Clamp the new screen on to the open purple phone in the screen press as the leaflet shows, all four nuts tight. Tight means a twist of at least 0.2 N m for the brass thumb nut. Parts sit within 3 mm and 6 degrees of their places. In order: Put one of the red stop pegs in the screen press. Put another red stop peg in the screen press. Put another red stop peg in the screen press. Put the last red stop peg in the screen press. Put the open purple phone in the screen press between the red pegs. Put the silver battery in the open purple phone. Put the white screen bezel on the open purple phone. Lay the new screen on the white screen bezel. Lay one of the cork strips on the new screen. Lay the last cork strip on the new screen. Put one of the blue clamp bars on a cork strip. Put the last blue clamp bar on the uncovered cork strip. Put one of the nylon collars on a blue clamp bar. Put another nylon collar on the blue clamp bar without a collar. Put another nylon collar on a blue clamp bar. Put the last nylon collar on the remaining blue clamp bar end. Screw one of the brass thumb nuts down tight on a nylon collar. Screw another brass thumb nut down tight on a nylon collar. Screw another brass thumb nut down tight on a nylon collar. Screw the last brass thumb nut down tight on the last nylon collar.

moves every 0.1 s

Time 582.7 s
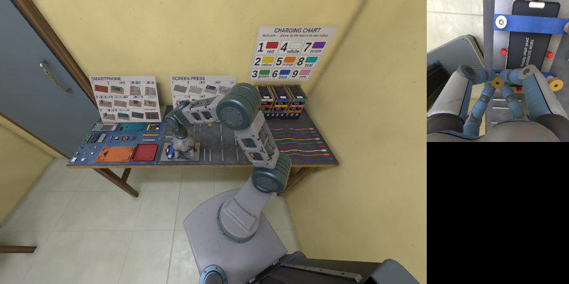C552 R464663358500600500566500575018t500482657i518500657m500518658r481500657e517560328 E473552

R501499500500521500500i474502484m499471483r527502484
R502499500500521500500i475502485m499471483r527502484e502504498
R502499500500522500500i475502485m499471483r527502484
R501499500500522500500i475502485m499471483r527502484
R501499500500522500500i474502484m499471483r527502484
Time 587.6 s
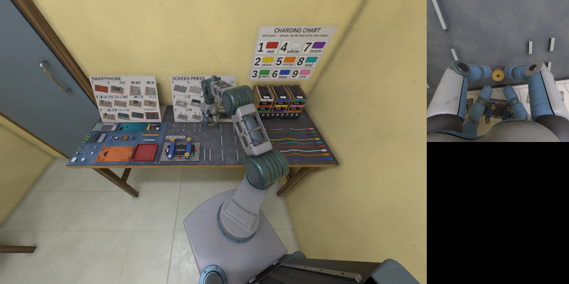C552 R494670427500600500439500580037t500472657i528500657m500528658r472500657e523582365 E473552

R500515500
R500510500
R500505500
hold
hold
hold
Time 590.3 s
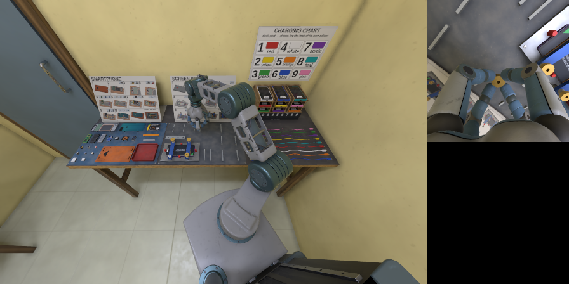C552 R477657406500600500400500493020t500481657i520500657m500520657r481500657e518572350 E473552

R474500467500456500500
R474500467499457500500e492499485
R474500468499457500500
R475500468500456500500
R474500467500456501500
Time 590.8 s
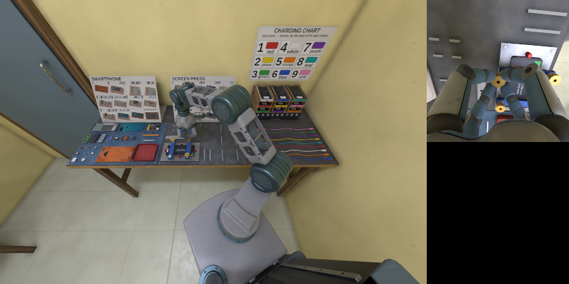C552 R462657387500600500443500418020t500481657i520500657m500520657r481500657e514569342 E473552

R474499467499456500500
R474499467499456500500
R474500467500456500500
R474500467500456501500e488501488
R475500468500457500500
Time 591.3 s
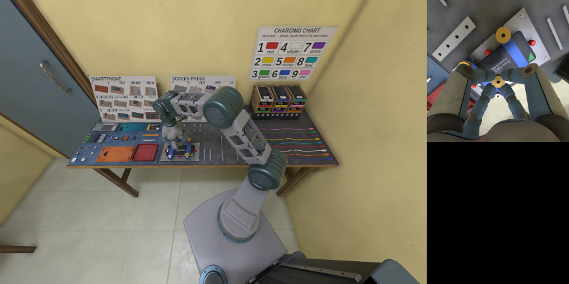C552 R448657369500600500521500402020t500481657i520500657m500520657r481500657e507568335 E473552

R476501470500459500500
R479504475500467500500
R487508484500478500500
R494508492499489500500
R498505497499496501500
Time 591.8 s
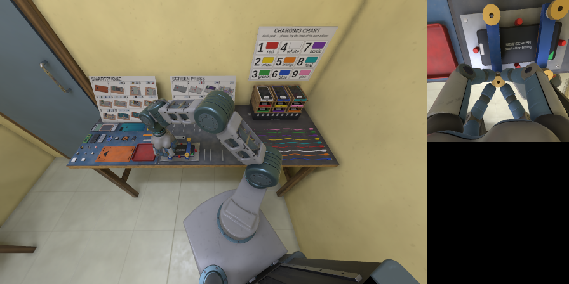C552 R440660359500600500565500424020t500481657i520500657m500520657r481500657e501569332 E473552

R500501500500499501500
hold
R500499500
R500500499
R500501499
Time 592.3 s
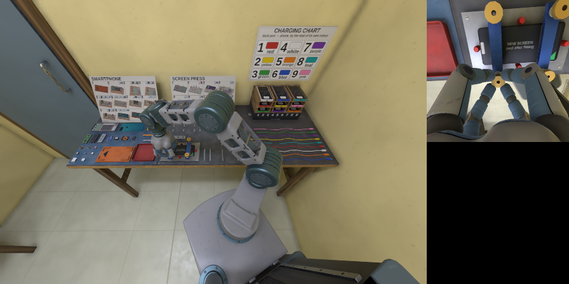C552 R440660358500600500567500426020t500481657i520500657m500520657r481500657e501568332 E473552

R500502499t500508497m501483492
R500503500
R500503500
R500503500
R500502500
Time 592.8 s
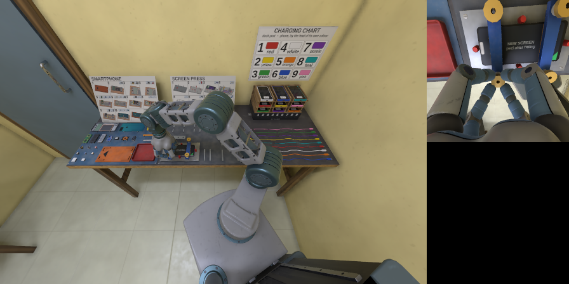C552 R440662358500600500567500426019t500481657i520500656m500519657r481500657e501569332 E473552

R500501500
Rt500506498i491500496m501489494r508500496
Rm501489494
Rm501489494
R500500501500512500500t500507497i490500495m501487494r511500495
R500500501500533500500i489500495e500504500
R500500501500550500500m501485493r512500495
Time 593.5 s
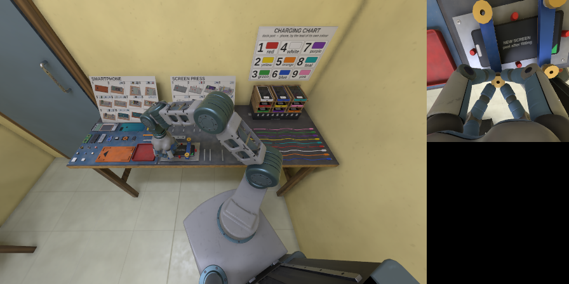C551 R440662358500600500549500413020t500481657i520500656m500520657r481500657e501569332 E473552

R500500501500557500500t500509496i487500494m501483492r514500494
R500500502500559499500t500510495i485500492m501482490r516500492
R500500502500560499500t500511495i484500492m501481490e500503500
R500500502500561500500
R501500502500561500500t500510495
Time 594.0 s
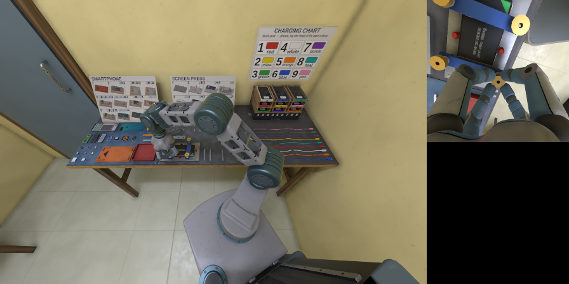C551 R439662358500600500447500415019t500481657i520500656m500519657r482500657e501570332 E473552

R501500502500560500500
R501500502500560500500e503504499
R501500501500560500500
R502500501500560500500
R502500501500560500500
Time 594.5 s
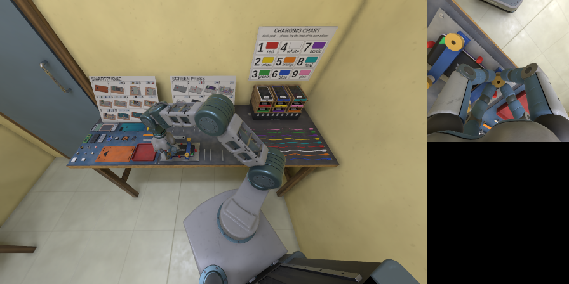C551 R440662358500600500400500498019t500481657i520500656m500519657r482500657e502571332 E473552

R502500501500560500500
R502500501500560500500e500503500
R502500501500561499500
R502500500500561500500
R501500500500560500500e501503499
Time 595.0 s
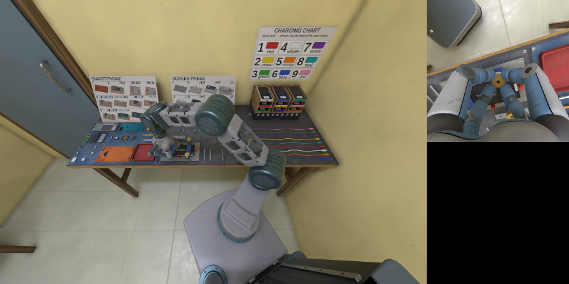C551 R440662358500600500454500589019t500481657i520500656m500519657r482500657e502571331 E473552

R501500500500560500500
R501500500500560500500
R501500500500560500500
R501500500500560500500e500503500
R501500500500560500500
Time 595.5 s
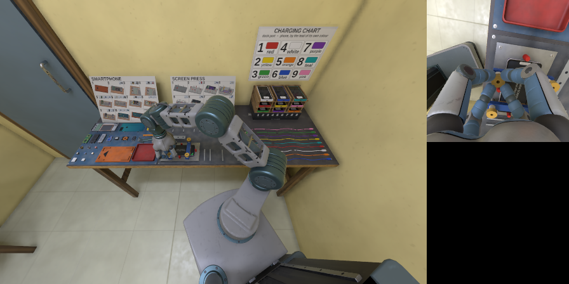C551 R440662358500600500567500574019t500481657i520500656m500519657r482500657e502572331 E473552

R500500500500560500500
R500500500500560500500e499503500
R500500500500560500500
R500500500500547500500
R500500500500524500500
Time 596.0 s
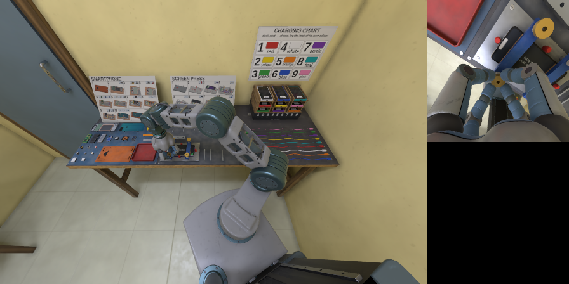C552 R440662358500600500598500480019t500481657i520500656m500519657r482500657e502573331 E473552

hold
hold
hold
R500500500500498500500t500505497i492500496m500491495r508500496
R500500500500496500500t500499500i501500500m500501500r499500500
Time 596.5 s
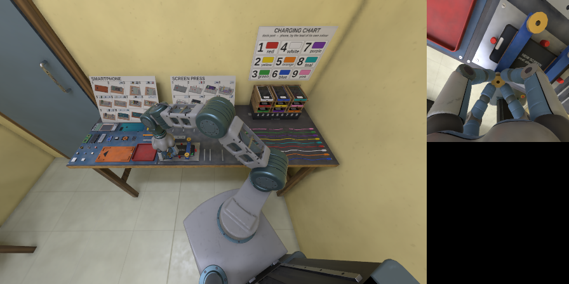C552 R440662358500600500597500476019t500481657i520500656m500519657r481500657e502573331 E473552

R500500500500490500500t500498500i502500500m500502500r498500500
R500500501500481500500t500496500i504500500m500504500r496500500
R501500501500466500500t500496500i504500500m500504500r496500500e500503500
R501500501500452500500i502500500
R500500500500445500500t500498500m500503500r497500500
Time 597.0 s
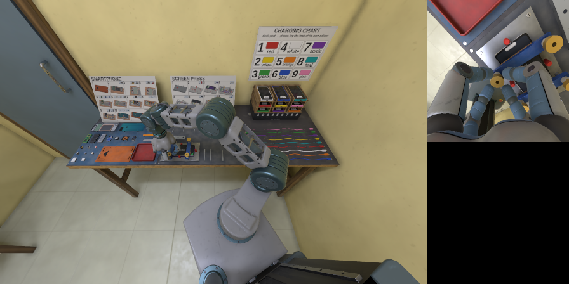C552 R440662358500600500599500514028t500476657i524500657m500524657r477500657e502573331 E473552

R499500500500443500500t500498500i501500500
R500500501500443500500r498500500
R501500500500444500500i501500500e500500500
R500500500500444500500i501500500
R500500500500443500500i501500501
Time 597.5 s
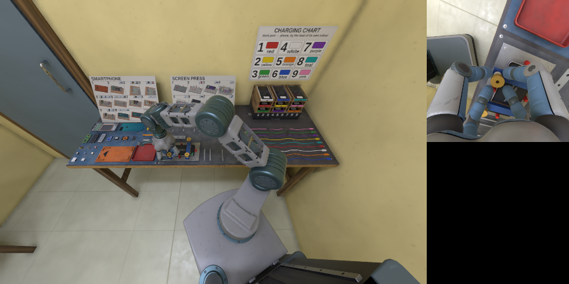C552 R440662358500600500528500596033t500474657i526500657m500526657r474500657e502572331 E473552

R500499500500443500500
R500500500500444500500e499502500
R500500500500444500500
R500500500500444500500
R500500500500444500500
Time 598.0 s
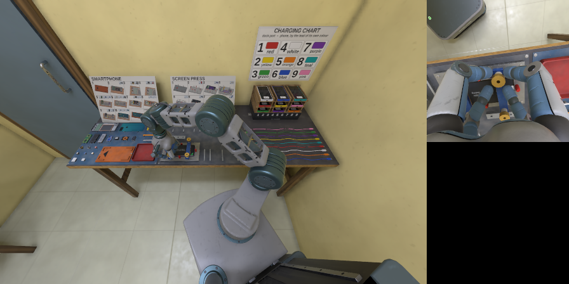C551 R440662358500600500432500573033t500474657i527500658m500526657r474500657e502571332 E473552

R500500500500443500500
R500500500500443500500e500502500
R500500500500444499500
R500500500500444499500
R499500500500444500500
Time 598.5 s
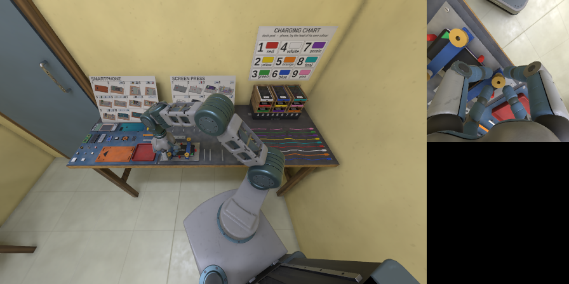C552 R440662358500600500401500488033t500474657i527500658m500526657r474500657e501570332 E473552

R500500500500444500500
R501499499500443500500e500501499
R500500500500443500500
R500500500500444500500
R500500500500444500500
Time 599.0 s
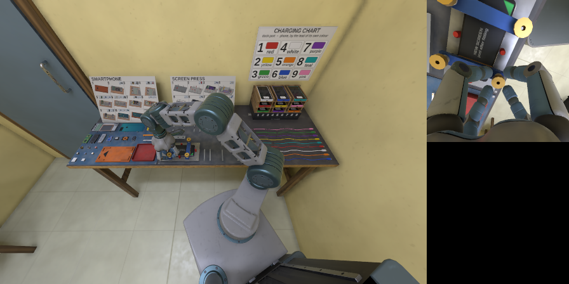C552 R440663358500600500470500405033t500474657i527500658m500526657r474500657e501570332 E473552

R500500500500444500500
R501500500500444500500e501502499
R500500500500443500500
R500500500500443500500
R500500500500447501500
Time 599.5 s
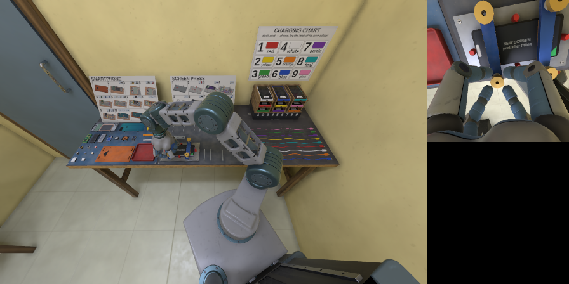C551 R440662358500600500567500426033t500474657i527500658m500526657r474500657e501569332 E473552

R500500500500467501500
R500499500500488500500
hold
hold
R500500500500502500500t500504500i495500500m500496500r504500500
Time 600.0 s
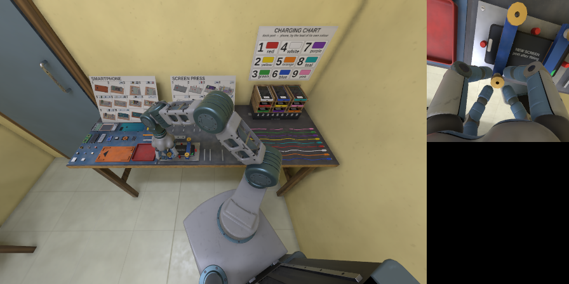C552 R440662358500600500586500449033t500474657i527500658m500526657r474500657e501569332 E473552

R500500500500504500500
R500500500500510500500t500504500i495500500m500496500r504500500
R500500500500519500500t500504500i495500500m500496500r504500500
R500500500500534500500t500504500i495500500m500496500r504500500e502502499
R500500500500548500500t500504500i495500500m500496500r500500501
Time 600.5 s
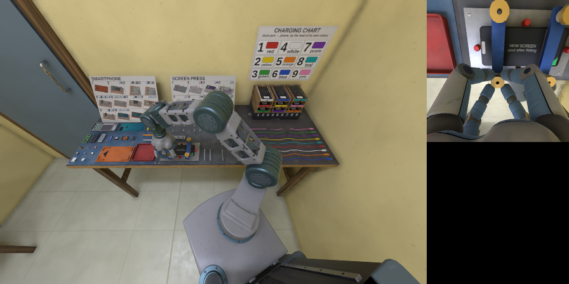C552 R440662358500600500567500426022t500480657i520500658m500521657r479500658e501569332 E473552

R501500500500555500500t500500499i498500499m500499499r502500499
R500500500500557500500t500504498i492500496m500492496r509500496e502501499
R500500500500557500500t500509496i486500492m500485493r516500492
R500500500500557500500t500511495i482500490m500482491r519500490
R500500501500557499500e501504499
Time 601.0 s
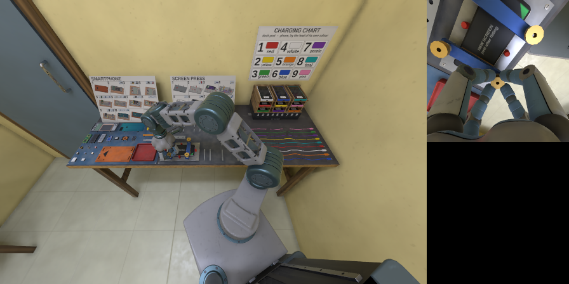C552 R440663358500600500471500404019t500481657i518500657m500519657r480500657e501569332 E473552

R500499501500556499500
R500499501500556500500
R500499501500557500500
R500499501500557500500
R500499501500557500500e502504499
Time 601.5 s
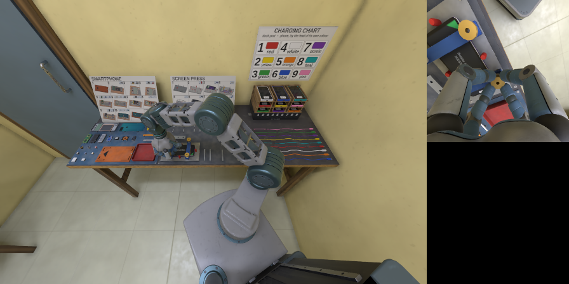C551 R440663358500600500406500467019t500482656i518500657m500519657r480500657e501570332 E473552

R500499501500557500500
R500499502500557500500
R500499502500557500500
R501499502500557500500
R501499502500557500500e501503500
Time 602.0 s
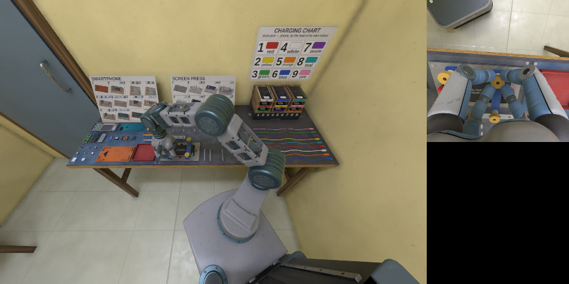C551 R440663358500600500431500572018t500482656i518500657m500519657r480500657e502571332 E473552

R501499502500557499500
R501499501500557500500
R501499501500557500500
R502499501500557500500e503502499
R502499501500557499500
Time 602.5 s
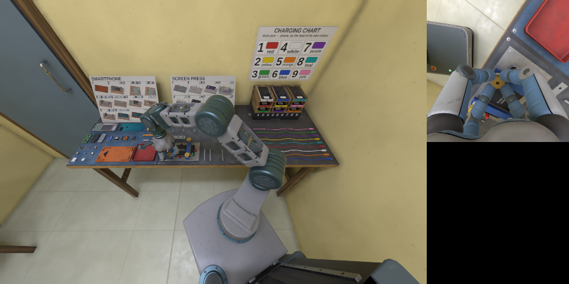C552 R440663358500600500528500596018t500481656i518500657m500519657r480500657e502572331 E473552

R502499501500557500500
R502499501500557500500
R502499501500557500500e502504499
R502499500500556499500
R502499500500556499500
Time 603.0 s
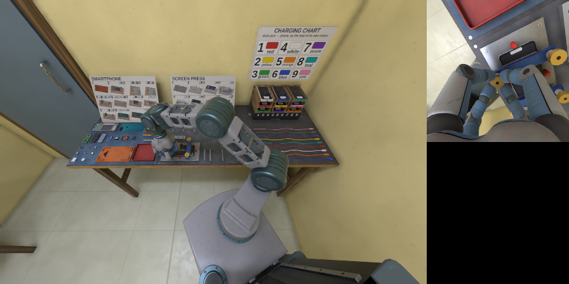C551 R440663358500600500597500524018t500481657i518500657m500519657r480500657e502573331 E473552

R501499500500553500500
R501499500500534500500
R501499500500513500500
hold
hold
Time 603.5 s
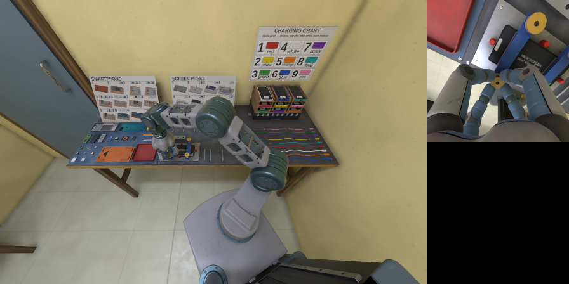C552 R440663358500600500596500473018t500481656i518500657m500519657r480500657e502573331 E473552

R501499500500498500500t500507497i487500494m499487494r513500494
R501499500500496500500t500502499i496500498m500496498r505500498
R501499500500490500500t500499500i501500500m500501500r499500500
R501499500500481500500t500497500i503500500m500503500r497500500
R501500500500466500500t500495500i505500500m500505500r495500500e500501500
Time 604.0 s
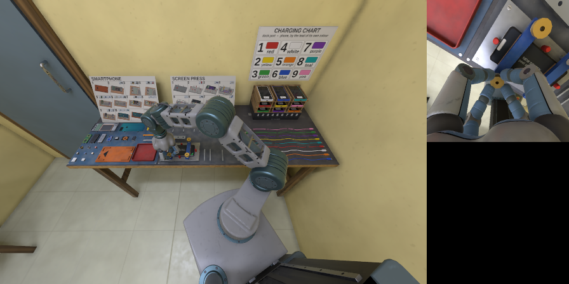C552 R440663358500600500599500489023t500479657i520500657m500521657r478500658e502573331 E473552

R500500500500452500500t500495500i507500500m500506500r495500500
R500500499500445500500t500496500m500504500
R500500500500443500500r499500500e500499500
R500500500500443500500
R500499500500443500500
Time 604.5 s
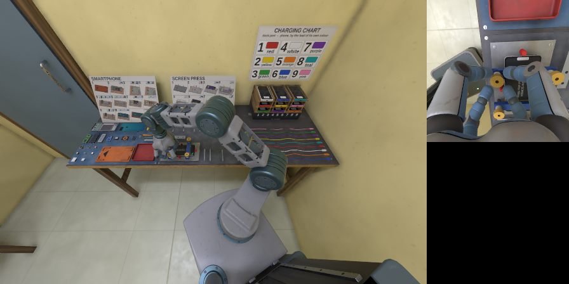C551 R440663358500600500566500576033t500474657i526500657m500526657r473500658e502572331 E473552

R499500500500443500500e499500500
R500500500500444500500
R500500500500444500500
R500500500500443500500
R500500500500443500500e500500500
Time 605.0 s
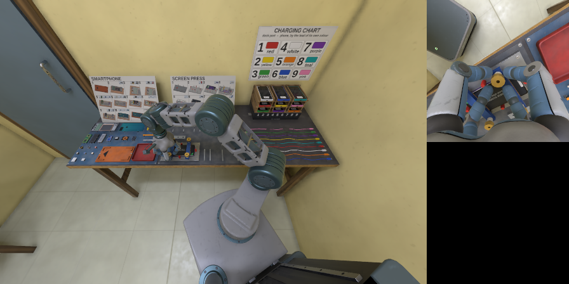C552 R440663358500600500467500595033t500474657i526500657m500526657r474500657e502571332 E473552

R500500500500444500500
R500500500500444500500
R499500500500444500500
R500500500500443499500e500501499
R500499500500443500500
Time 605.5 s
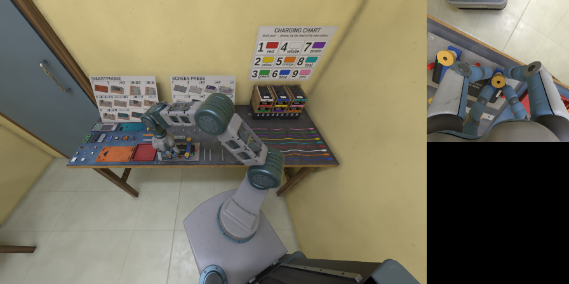C552 R440663358500600500405500530033t500474657i526500657m500526657r474500657e502571332 E473552

R500500500500444500500
R500500500500444500500
R500500500500444500500e500500500
R500499500500443500500
R500500500500443500500
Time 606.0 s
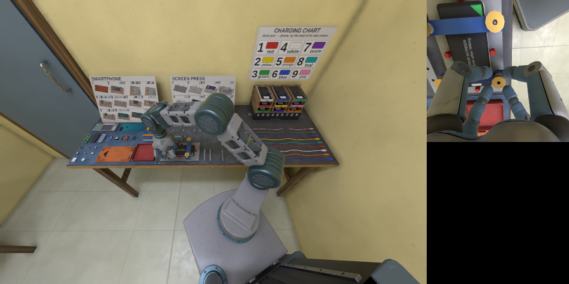C551 R440663358500600500434500425033t500474657i526500657m500526657r474500657e501570332 E473552

R500500499500444500500
R500500500500444500500e501502499
R500500500500443500500
R501500500500443500500
R500500500500444500500
